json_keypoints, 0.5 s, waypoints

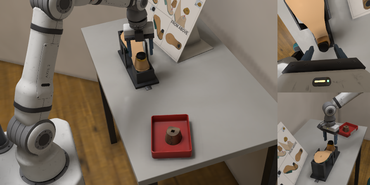R 505 297 132, 0 1 -100, 97 -26 0, 70. Camera 196 -874 957, 18 74 -65, 95 -30 -9
{"arm": {"points": [505.5, 296.2, 251.6, 462.0, 309.0, 131.7, 548.8, 285.4, 131.4]}}

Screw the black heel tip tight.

{"arm": {"points": [435.6, 234.9, 302.0, 429.8, 290.2, 186.6, 513.8, 263.4, 204.6]}}
